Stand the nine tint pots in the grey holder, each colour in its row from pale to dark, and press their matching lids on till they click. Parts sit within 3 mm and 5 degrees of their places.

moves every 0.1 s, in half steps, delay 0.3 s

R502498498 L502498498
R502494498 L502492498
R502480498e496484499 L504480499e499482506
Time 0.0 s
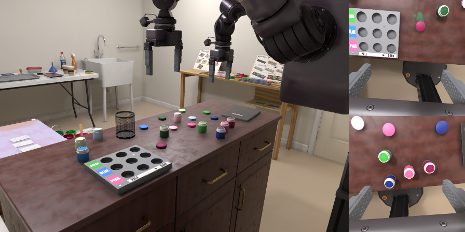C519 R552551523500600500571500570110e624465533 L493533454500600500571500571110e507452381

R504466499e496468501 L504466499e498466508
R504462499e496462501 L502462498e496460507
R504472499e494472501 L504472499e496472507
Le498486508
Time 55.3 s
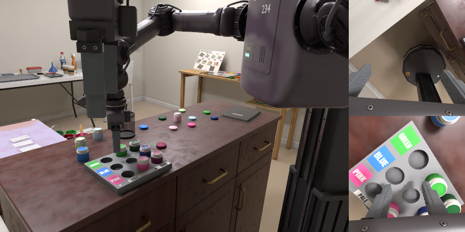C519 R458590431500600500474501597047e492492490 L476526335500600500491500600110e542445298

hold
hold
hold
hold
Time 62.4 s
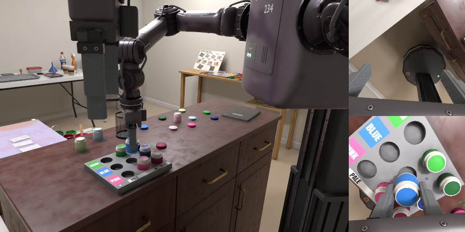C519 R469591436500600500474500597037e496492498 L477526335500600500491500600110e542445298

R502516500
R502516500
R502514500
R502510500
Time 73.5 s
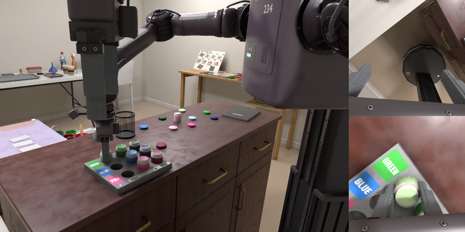C519 R448601435500600500474500597036e490497486 L477526335500600500491500600110e542445298

hold
hold
hold
hold
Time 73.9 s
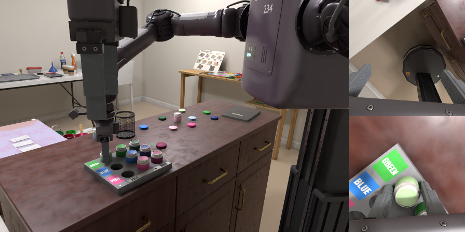C519 R448601436500600500474500597047e490497486 L477526335500600500491500600110e542445298

hold
R502470500
R502440502500500500513e501466506
R496432518
R490442539
R479468563
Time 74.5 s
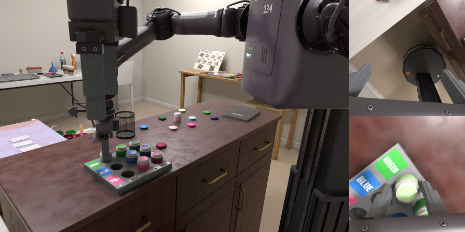C519 R448597435500600500474500597046e491495487 L476526335500600500491500600110e542445298

R466490585
R464502597
R463502599e511494518
R463502599
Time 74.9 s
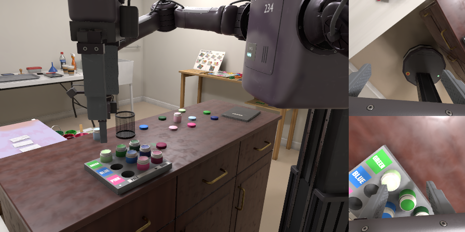C519 R444587446500600500474500597059e493489493 L477526335500600500491500600110e542445298

R464500597
R468502596
R468502587
R474512568
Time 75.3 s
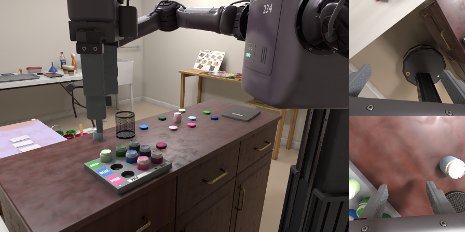C519 R435588468500600500474500597059e496488498 L476526335500600500491500600110e542445298

R483520545
R493512523
hold
hold
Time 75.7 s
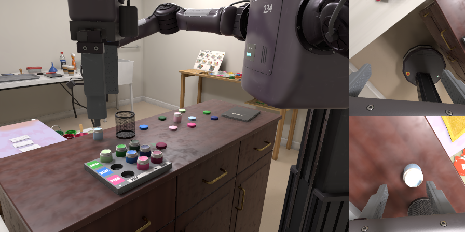C519 R428590485500600500474501597059e497490499 L477526335500600500491500600110e542445298

R504498499
R504502499
R504522499
R505540497
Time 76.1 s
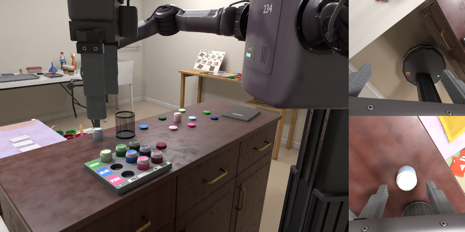C519 R428591487500600500474500597059e496492498 L477526335500600500491500600110e542445298

R503544496
R502536498
R504522499
R504510501500500500460
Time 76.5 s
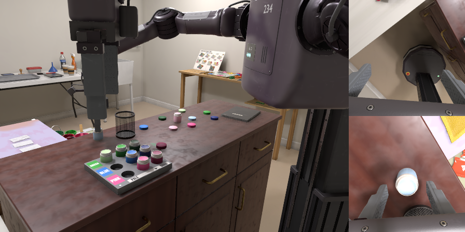C519 R428597487500600500474500597059e495494497 L477526335500600500491500600110e542445298

R504506499500500500460
R502502498500500500460
R502498498500500502460e494496491
R502498500500500502460e495496493
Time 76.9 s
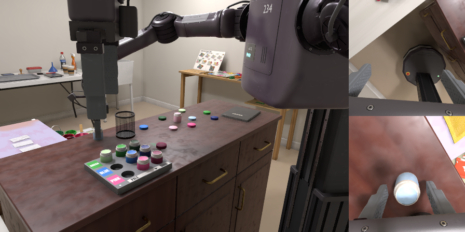C519 R428602487500600500474500597059e495498495 L477526335500600500491500600110e542445298

R504498501500500500500
hold
hold
hold
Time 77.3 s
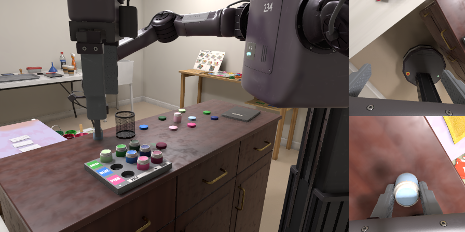C519 R428603487500600500474500597037e495497495 L477526335500600500491500600110e542444298

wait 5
R505498497
hold
hold
hold
R505470497
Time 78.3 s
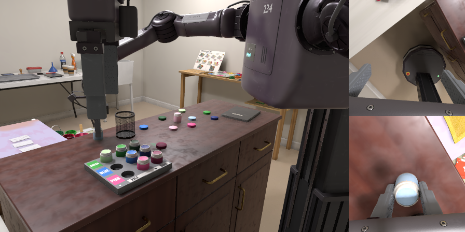C519 R428603487500600500474500597037e494497495 L477526335500600500491500600110e542445298

R508444489
R521442468
R534456442
R540466424
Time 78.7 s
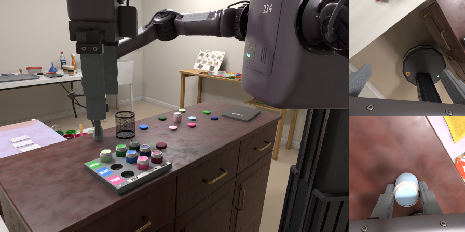C519 R428598486500600500474500597037e495496496 L476526335500600500491500600110e542445298

R544472415e499486496
R547474412e496484491
R547476412e493488486
R547480412e488494479
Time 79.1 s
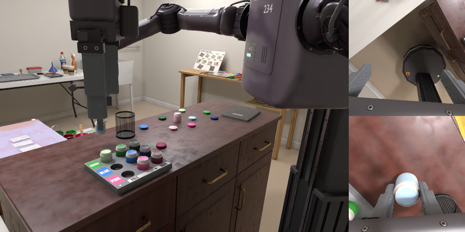C519 R435590472500600500474500597037e498490501 L477525335500600500491500600110e542445298

R547484412e485498474
R547488412e482498468
R547490412
R546490415
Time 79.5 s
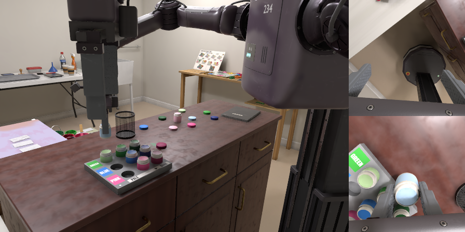C519 R445585453500600500474500597037e497487499 L477526335500600500491500600110e542445298

R543492421
R535504438
R525514456
R513512478
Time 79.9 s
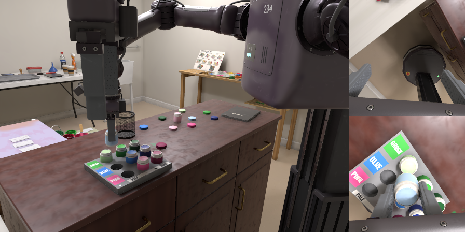C519 R455583434500600500474500597037e493487492 L477526335500600500491500600110e542445298

R505504495
hold
hold
hold
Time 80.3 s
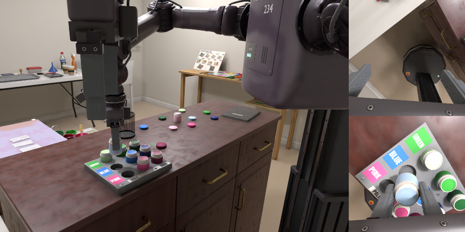C519 R459585425500600500474500597037e491489486 L477526335500600500491500600110e542445298

hold
R502498502
hold
hold
R502498502
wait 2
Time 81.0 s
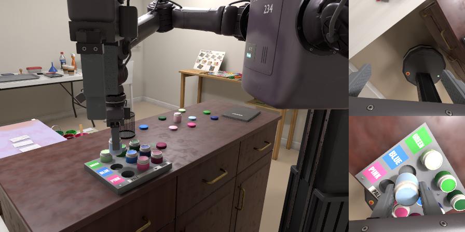C519 R459585425500600500474500597037e491489487 L477526335500600500491500600110e542445298

R504520501
R504540501
R502546502e495520487
R502544502e493518486
R502534500
R504522501
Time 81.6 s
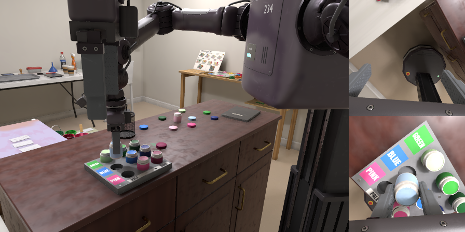C519 R459590425500600500474500597037e490492486 L477526335500600500491500600110e542445298

R502516500
R502516502
R502514502
R502510500
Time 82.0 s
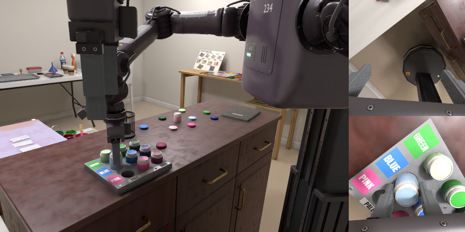C519 R459598425500600500474500597037e490495484 L476526335500600500491500600110e542445298

R502506500
hold
hold
R504500503500500500510
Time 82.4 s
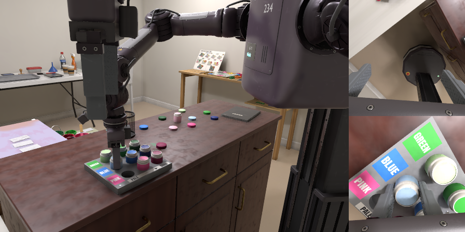C519 R459601425500600500474500597037e490497483 L477526335500600500491500600110e542445298

hold
hold
R502500500
hold
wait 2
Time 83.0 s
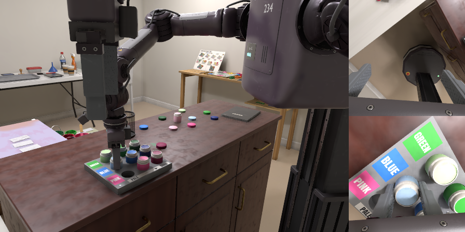C519 R459601426500600500474500597042e490497483 L477526335500600500491500600110e542445298

hold
R502466502
R503436505500500500513
R511430518
R519442537500498500500e516464540
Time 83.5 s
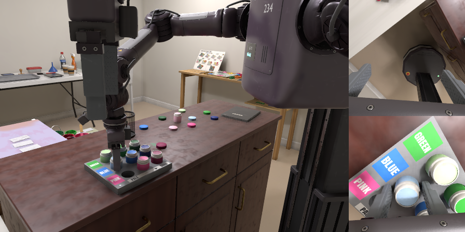C519 R459601425500600500474500597047e490497483 L477526335500600500491500600110e542445298

R530466565500496500500e528474561
R539490588500496500500e541488578
R543500599500496500500e551496582
R543500601500496500500e559498581
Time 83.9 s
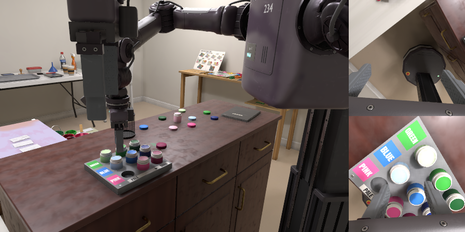C519 R461587431499600500473500596059e492490490 L477526335500600500491500600110e542445298

R545502601500496500500e566500577
R545502599502496500500
R543500599502496500500
R545500599500496498500
